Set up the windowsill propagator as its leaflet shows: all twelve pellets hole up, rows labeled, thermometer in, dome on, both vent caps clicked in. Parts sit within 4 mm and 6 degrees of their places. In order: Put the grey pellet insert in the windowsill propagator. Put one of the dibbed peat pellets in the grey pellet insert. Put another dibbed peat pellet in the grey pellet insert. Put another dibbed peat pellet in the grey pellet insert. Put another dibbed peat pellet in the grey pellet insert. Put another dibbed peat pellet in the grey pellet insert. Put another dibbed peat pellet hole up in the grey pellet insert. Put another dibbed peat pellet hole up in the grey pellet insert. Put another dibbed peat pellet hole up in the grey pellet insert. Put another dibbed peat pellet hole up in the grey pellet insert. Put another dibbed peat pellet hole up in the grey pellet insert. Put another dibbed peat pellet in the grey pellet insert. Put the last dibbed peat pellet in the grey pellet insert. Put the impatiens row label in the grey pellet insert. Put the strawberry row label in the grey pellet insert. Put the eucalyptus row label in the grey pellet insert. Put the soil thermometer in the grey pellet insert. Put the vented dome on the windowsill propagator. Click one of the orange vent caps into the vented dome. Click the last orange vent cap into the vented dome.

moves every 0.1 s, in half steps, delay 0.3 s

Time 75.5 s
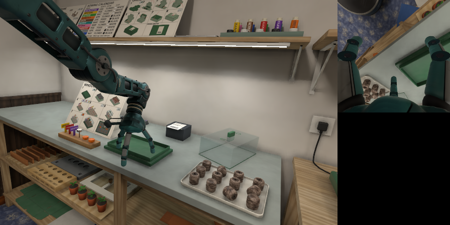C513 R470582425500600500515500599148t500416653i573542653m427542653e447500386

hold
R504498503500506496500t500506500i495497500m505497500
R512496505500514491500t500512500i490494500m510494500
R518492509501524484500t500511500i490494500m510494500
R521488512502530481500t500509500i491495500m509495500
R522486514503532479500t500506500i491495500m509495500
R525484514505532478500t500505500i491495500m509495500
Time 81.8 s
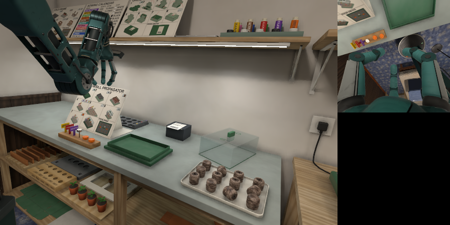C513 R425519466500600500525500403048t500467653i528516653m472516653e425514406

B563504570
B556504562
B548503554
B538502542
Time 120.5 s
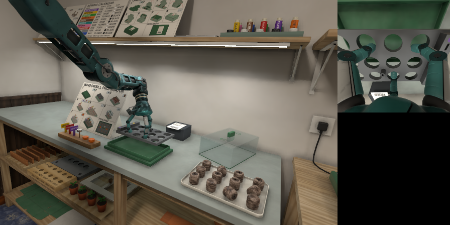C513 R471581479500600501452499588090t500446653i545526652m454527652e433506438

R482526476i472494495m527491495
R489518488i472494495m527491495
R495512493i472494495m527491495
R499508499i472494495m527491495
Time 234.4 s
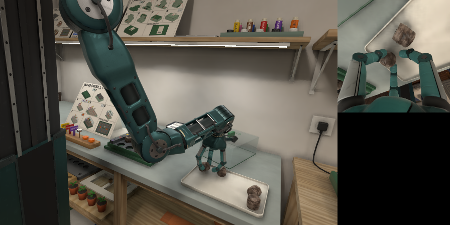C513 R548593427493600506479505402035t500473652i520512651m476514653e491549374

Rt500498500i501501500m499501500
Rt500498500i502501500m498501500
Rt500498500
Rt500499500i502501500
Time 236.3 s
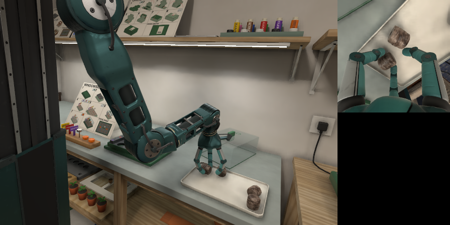C513 R549595426513598488478491403047t500468653i528516652m472516653e486551377

R491498508475500473500
R491498508475500473500
R491500508474500471500
R492500509474500471500
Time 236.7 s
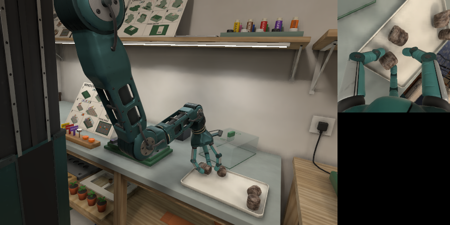C513 R548594427532590471475478406048t500468653i528516652m472516653e481551380

R492500509475500473500
R492502509475500473500
R491504508476500475500
R492502507480498477500
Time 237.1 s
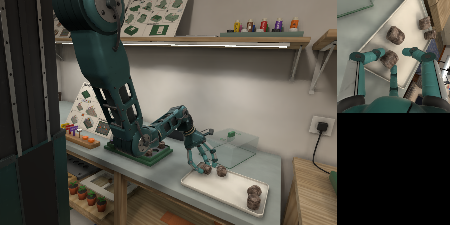C513 R546593429550573454468466412048t500468653i528516652m472516653e477551384

R494500506485498481500
R495500503489500488500
R498500501494500494500
R500500500
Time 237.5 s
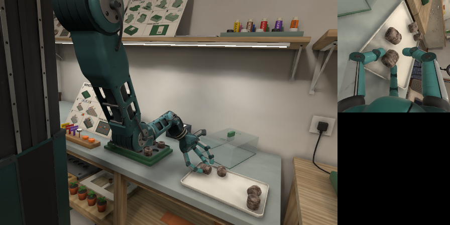C513 R545593430561556444462458417048t500468653i528516652m472516653e475550388

hold
hold
hold
R496500500500496500500
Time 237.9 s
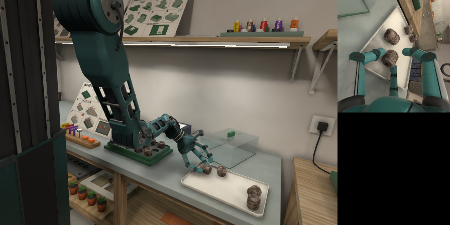C513 R544593430565547441459456420048t500468653i528516652m472516653e474549390

R493500500500492500500t500503500i498499500m503498500
R493500500t500505500i496498500m505497500
R497500499t500505500
Rt500501500i499499500m501499500
Rt500503499i496498499m505497498
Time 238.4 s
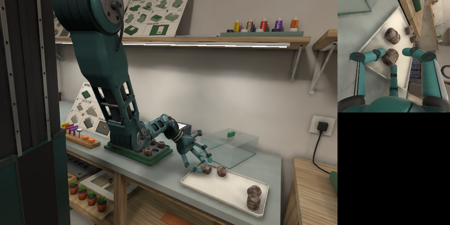C513 R544593431567547443461456419047t500468653i527516652m473516653e473550389

hold
Rt500504499i496498499
Rt500504499
hold
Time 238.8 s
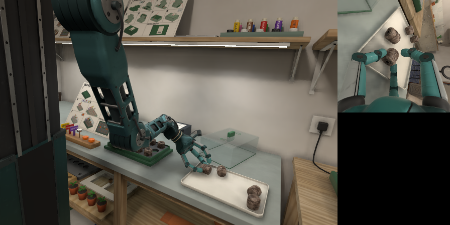C513 R543593431567547443462456419039t500472653i524514652m476514653e473550388

hold
R489480504502498503500
R474460511507496508500
R449454520515492514500
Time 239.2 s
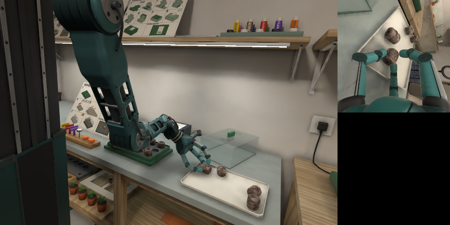C513 R543593430567547443462456419036t500472652i521512651m477513652e473550388

R429460525519488521500
R417464532521486525500
R415470533521486525500
R418472534520486527500
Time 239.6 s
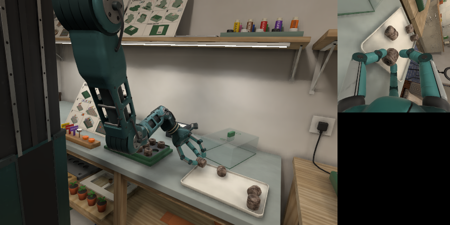C513 R536586434566556450469460414035t500472652i521512651m477513652e471551386

R418472534519484528500
R418472534519484528500
R417474532517484529500
R418474531515484530500
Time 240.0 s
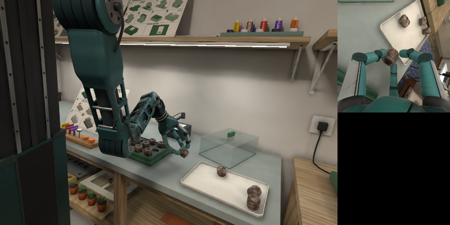C513 R521581440560572465483468407035t500472652i520512651m477513652e467553383

R418474534514484531500
R420476534514484531500
R420480534512484532500
R420490534510484533500
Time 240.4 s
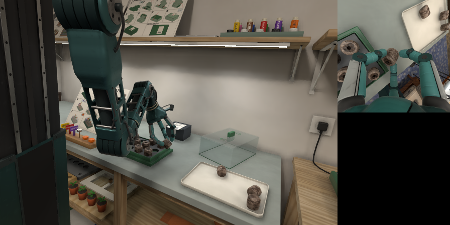C513 R501575448545588483503480402035t500472652i520512651m477513652e465553383

R420496534510484533500
R418502534510484533500
R418506534508484534500
R419516535507484535500
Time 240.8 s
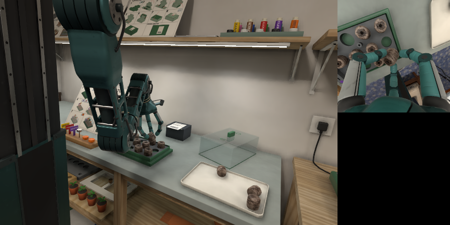C513 R484572455525597495518490402035t500472652i520512651m477513652e464552387

R419524535505484536500
R420534534504486535500
R427542533503488533500
R444544523502492524500
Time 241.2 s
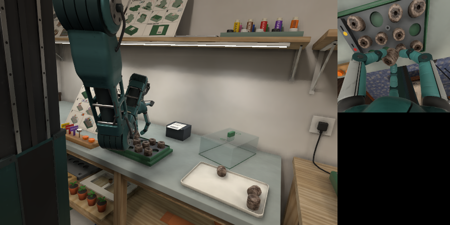C513 R466574463501600502530501405035t500472652i520512651m477513652e464551389

R465540515502494515500
R485526506502498508500
R497510502
hold
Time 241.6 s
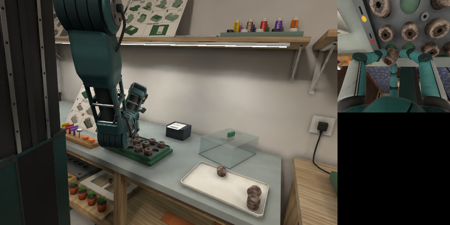C513 R452582469482598502537509407035t500472652i520512651m477513652e463550390

hold
hold
R498512501
R497522499
R501524497500498496500
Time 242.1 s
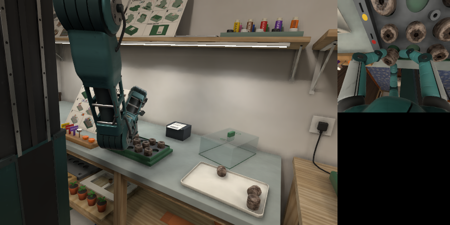C513 R451584469479598503537510408035t500472652i520512651m477513652e463551389

R506518499499498491500
R507512500498500489500
R506506499498500489500t500503499m502498499
R503504498499500491500t500501500m501499500
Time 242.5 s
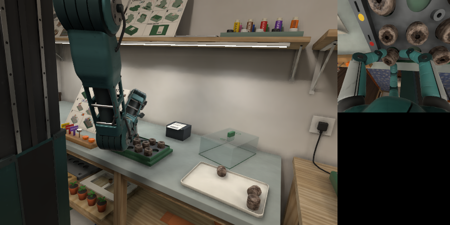C513 R451588469480598503537510408035t500472652i520512651m477513652e462551388

Rt500499500m499500500
Rt500498500i501501500m499501500
Rt500498500i502501500m498501500
Rt500498500i503502500
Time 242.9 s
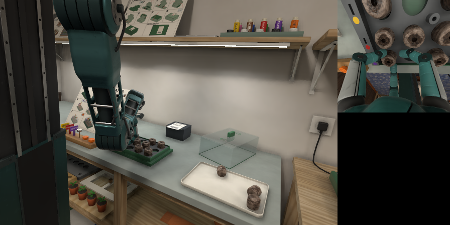C513 R452589469487599502538507408035t500473652i520512651m477513652e462551388

Ri502501500
Ri503501501
hold
Ri503501501m499500500
hold
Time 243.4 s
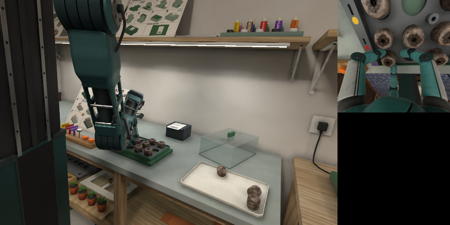C513 R452590469488599502538506408040t500470653i523513651m475515652e462551388

hold
R508472498500498500500t500497500i504502500m497502500
R520448495503496501500
R554440485506492503500
R585452474509488504500
R605468465512488505500
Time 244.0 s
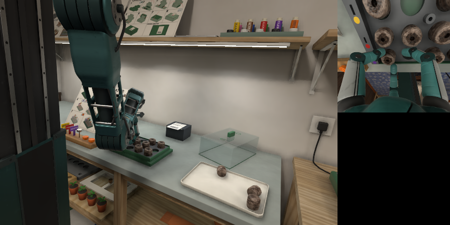C513 R453588469488599502538506408045t500469653i526515652m474515653e462551388

R609482460514494504500
R610494455514504504500
R607502453514514504500
R606506451514522504500
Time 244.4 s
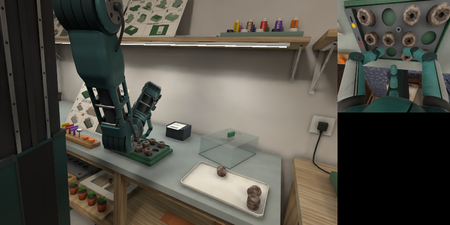C513 R470577463485598509545515412050t500466653i529517652m471517653e468551387

R606506448514528504500
R604506445513532502500
R602506441514534501500
R599506439513534499500
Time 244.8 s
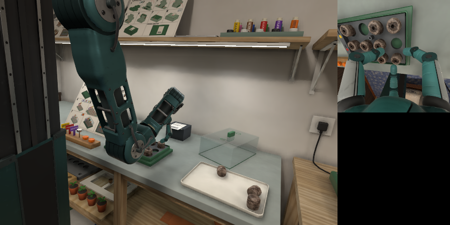C513 R490577455483597520537524410050t500466653i529517652m471517653e474554378

R597506435513534499500
R595506432513534499500
R594508430514534496500
R591508429513534495500
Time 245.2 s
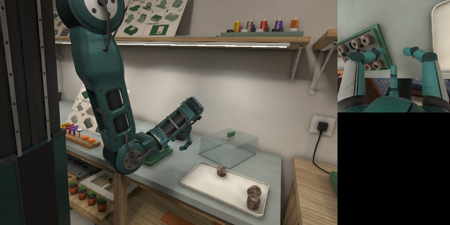C513 R512578443488594533514535407050t500466653i529517652m471517653e475555368

R589508426513534495500
R585508423513532495500
R584506422513530495500
R583506420513528495500
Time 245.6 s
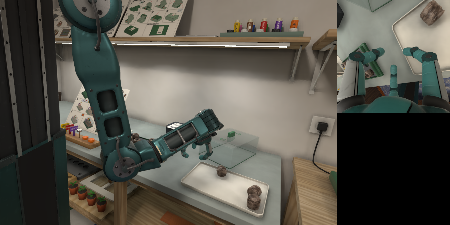C513 R534580428500589546490545411050t500466653i529517652m471517653e474556362

R581506416512524493500
R579506413512514493500
R576508412512502493500
R574512411512492493500
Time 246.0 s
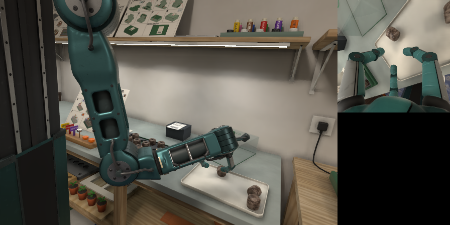C513 R552581411513584553474555420050t500466653i529517652m471517653e475556358

R569516412510486494500
R558516425509484495500
R541514444507486496500
R521510469503492498500
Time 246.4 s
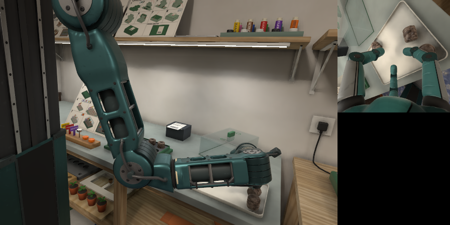C513 R567583393517577561477563426050t500466653i529517652m471517653e485554353

hold
hold
hold
hold
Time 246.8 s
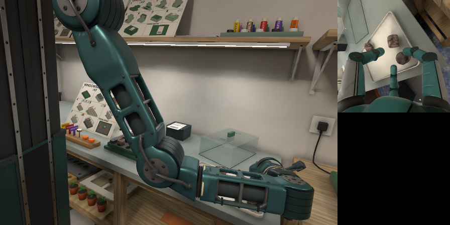C513 R575585383514574566484567428050t500466653i529517652m471517653e499547347

hold
R500512500
R499524503
R499528503
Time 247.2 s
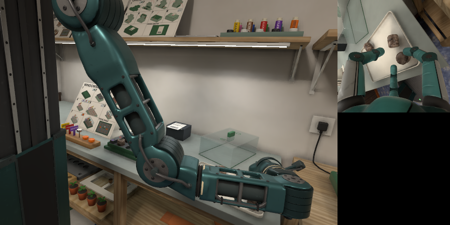C513 R575585383514574565484567427050t500466653i529517652m471517653e499547347

R501524502
R500514500
R500504500500498500500
hold
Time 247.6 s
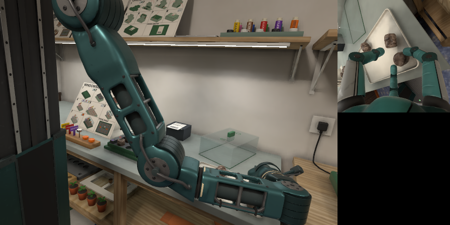C513 R574589384514574565484567427050t500466653i529517652m471517653e500547347

R500500500t500503500i498499500m503498500
Rt500505500i496498500m505497500
Rt500505500
Rt500505500i496498500m504498500
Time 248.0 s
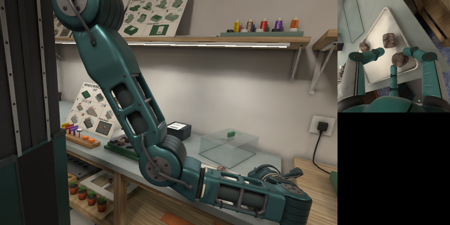C513 R575591384513574566485567427050t500467653i529517652m471517653e501546346

Rt500501500i499499500
Rt500503499i496498499m505497498
hold
Rt500504499i495497498m505497498
